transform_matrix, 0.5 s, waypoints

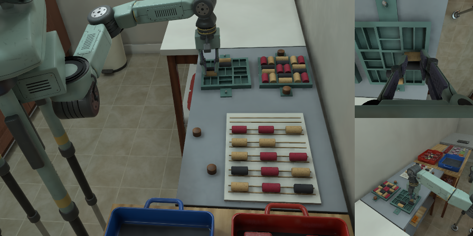R 687 186 46, 2 0 -100, -94 33 -2, 29. Base. Camera 372 -874 795, 12 74 -66, 96 -25 -11
matrix: -0.331 -0.943 0.024 0.687 -0.944 0.331 -0.005 0.186 -0.003 -0.024 -1.000 0.046; gripper: 0.029
base: 0.000 0.000 0.000

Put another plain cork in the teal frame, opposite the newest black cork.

matrix: -0.331 -0.943 0.019 0.683 -0.944 0.331 -0.006 0.144 -0.001 -0.020 -1.000 0.078; gripper: 0.054
